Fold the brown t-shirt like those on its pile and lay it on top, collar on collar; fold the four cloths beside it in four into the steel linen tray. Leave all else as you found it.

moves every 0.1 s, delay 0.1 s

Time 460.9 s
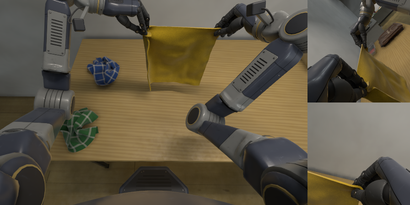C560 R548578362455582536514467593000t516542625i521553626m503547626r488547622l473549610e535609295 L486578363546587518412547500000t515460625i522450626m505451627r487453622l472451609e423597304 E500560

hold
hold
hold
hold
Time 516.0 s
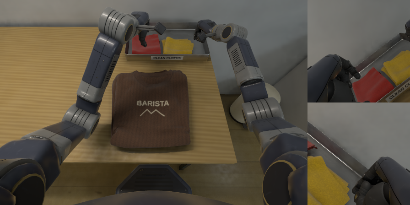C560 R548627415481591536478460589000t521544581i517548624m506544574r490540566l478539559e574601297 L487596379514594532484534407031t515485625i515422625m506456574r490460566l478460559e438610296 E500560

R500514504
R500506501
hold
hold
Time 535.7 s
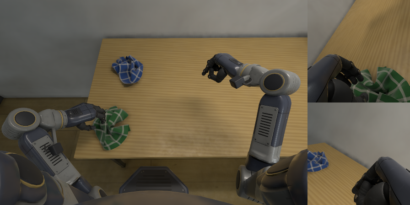C560 R544611345461588525476464590000t521544581i518548625m506544574r490540566l478539559e569627252 L440641304508599509420512441031t515475624i521430625m504429625r488429622l473427609e453629234 E500560

L503521491507510508500
L501522493506508507500
L500523495504505504500
L500523496
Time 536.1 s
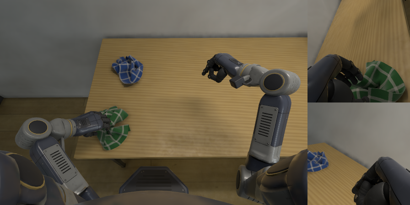C560 R544611345461588525476464590000t521544581i518548625m506544574r490540566l478539559e569627252 L440650301499598518412508454032t515477624i521429625m504429625r488429622l473427609e460626227 E500560

L499520497
L499516498500500501500
L499510498
hold
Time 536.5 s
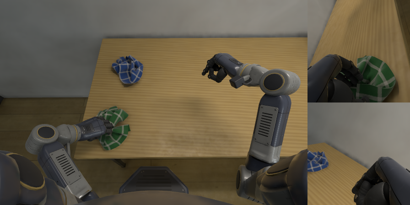C560 R544611345461588525476464590000t521544581i518548625m506544574r490540566l478539559e569627252 L440658301499598518411507455032t515477624i521429625m504429625r488429622l473427609e462625225 E500560

hold
Lt500499500m500501500r500502500l500502500
L500500500t500495500i500504500m500504500r500506500l500505500
hold
Lm500504500r500506500l500505500
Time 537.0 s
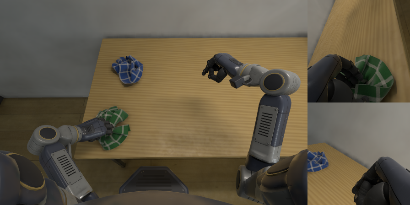C560 R544611345461588525476464590000t521544581i518548625m506544574r490540566l478539559e569627252 L440659301498598518411507454028t515474624i521431625m504432625r488433622l472430609e462625225 E500560

Lt500496500i500504500m500504500r500506500l500505500
Lm500504500r500506500l500505500
L499500500t500496500i500504500m500504500r500506500l500505500
Lt500496500i500504500m500504500r500506500l500505500
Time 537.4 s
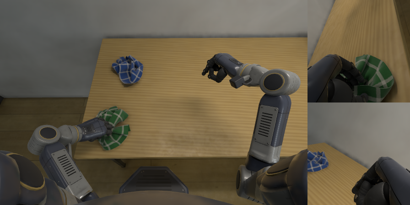C560 R544611345461588525476464590000t521544581i518548625m506544574r490540566l478539559e569627252 L440659301498598518411507455019t515470624i521436625m504436625r488440622l472436609e462625225 E500560

Lt500496500i500504500m500504500r500506500l500505500
Lt500496500i500504500m500504500r500506500l500505500
Lt500496500i500504500m500504500r500506499l500505500
L500500500t500496500i500504500m500504500r500506499l500505500
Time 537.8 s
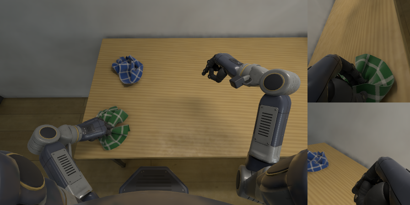C560 R544611345461588525476464590000t521544581i518548625m506544574r490540566l478539559e569627252 L440659301498598518411507455009t515465624i521441625m504441625r488447622l472443609e462625226 E500560

Lt500496500i500504500m500505500l500505500
L499500500t500496500i500504500m500505500r500503500l501505500
Lt500496500i500504500m500505500l501505500
Lt500495500i500505500m500505500
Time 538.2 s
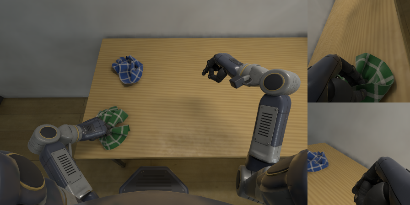C560 R544611345461588525476464590000t521544581i518548625m506544574r490540566l478539559e569627252 L440659301498598518411507455000t515461625i521445625m504447625r488453621l472449609e461625226 E500560

L500500500t500494500i500505500m500506500
Lt500492499i500506499m500506499
Lt500494498m500503498
Lt502477491i498513495m501508495
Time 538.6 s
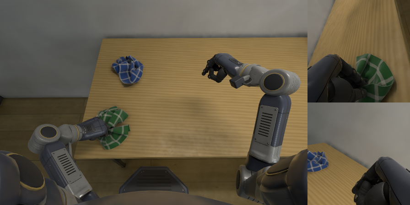C560 R544611345461588525476464590000t521544581i518548625m506544574r490540566l478539559e569627252 L440659301498598518411507454000t515462626i522447626m504449627r488453621l473451609e461625226 E500560

Lt504464482i497520491m501512493
Lt505456476i497523488m501514492
Lt504459477m501513493
L499500499i496525488m501511494
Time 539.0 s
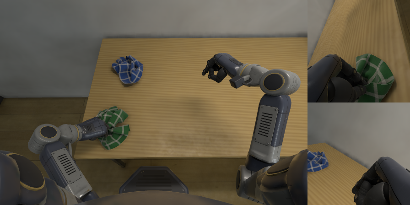C560 R544611345461588525476464590000t521544581i518548625m506544574r490540566l478539559e569627252 L440659301498598519411507455000t517452623i523445627m504453624r488453621l473452609e461625226 E500560

Lt503467480
hold
hold
hold
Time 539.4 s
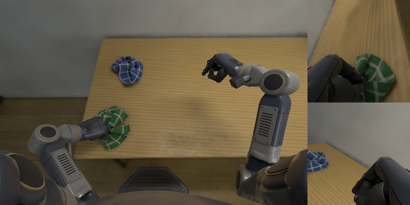C560 R544611345461588525476464590000t521544581i518548625m506544574r490540566l478539559e569627252 L440659301498598518411507454000t519451623i523442628m507453625r488453621l473452609e461625226 E500560

hold
hold
hold
hold
hold
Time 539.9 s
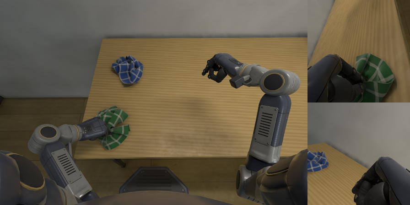C560 R544611345461588525476464590000t521544581i518548625m506544574r490540566l478539559e569627252 L440659301498598518411507454000t519451623i522442628m507453625r488453621l473452609e461625226 E500560

hold
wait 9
L501493500501501498500
L502486501501501497500
L504479503502501496500
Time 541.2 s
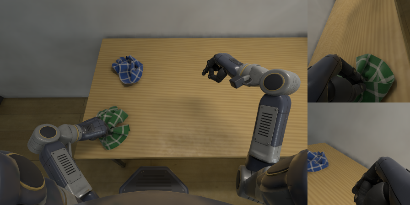C560 R544611345461588525476464590000t521544581i518548625m506544574r490540566l478539559e569627252 L440657302500598519411509455000t519451623i522443628m507453625r488453621l473452609e461626227 E500560

L506473504503501495500
L507468505503501494500
L508466506503501493500
L510466507503502493500
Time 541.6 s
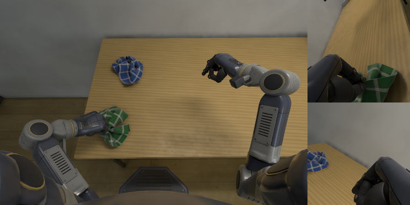C560 R544611345461588525476464590000t521544581i518548625m506544574r490540566l478539559e569627252 L443645304508597523411517457000t519451623i522443628m507453625r488453621l473452609e457627230 E500560

L511467508503502493500
L513468509503503492500
L514470510503503492500
L515471511503503492500
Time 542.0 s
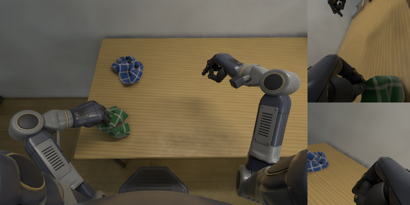C560 R544611345461588525476464590000t521544581i518548625m506544574r490540566l478539559e569627252 L449630308519595527412529461000t519451623i522443628m507454625r488453621l473452609e450629236 E500560

L517471511502503492500
L519471512502503492500
L520472513503503492500
L520472513503503492500
